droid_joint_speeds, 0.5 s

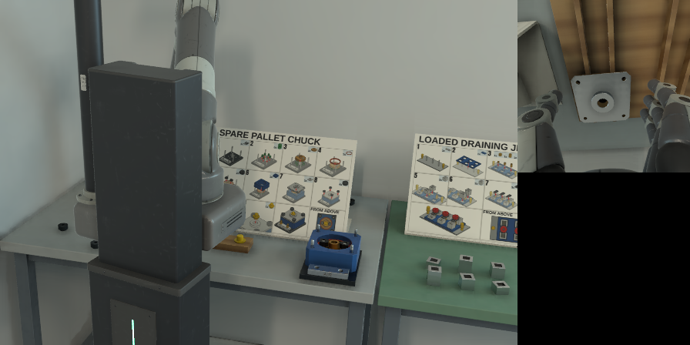R joints -26 44 12 95 -24 49 -65, 535 337 833, -1 0 -100, -10 99 0, 146, tips 0 -86 176, 30 84 178, 0 83 178, -30 83 178. Torso joints 742. Base. Camera -1125 -732 1575, 85 41 -34, 44 -90 3

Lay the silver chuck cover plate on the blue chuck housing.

[0.04, 0.12, 0.03, -0.18, -0.08, 0.09, -0.24, 0.04, 0.000, 0.000, 0.000, 0.000, 0.000, 0.000, 0.000, 0.000, 0.000, 0.000, 0.000, 0.000, 0.000, 0.000, 0.000, 0.000]
